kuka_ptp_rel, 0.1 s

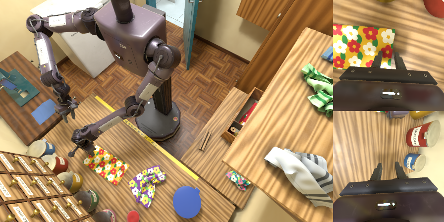R joints 86 60 -110 110 -41 -27 39, 537 -220 991, 50 11 -86, 86 0 50, 37. L joints 44 -11 -39 36 -14 -65 55, 633 -27 859, 29 7 -96, 7 -100 -5, 34. Torso joints 860. Base. Camera 475 512 1879, -32 -26 -91, -56 83 -4

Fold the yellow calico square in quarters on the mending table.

L: PTP_REL {A1 0.23, A2 -0.21, A3 -0.04, A4 -0.71, A5 0.16, A6 0.40, A7 -0.10}
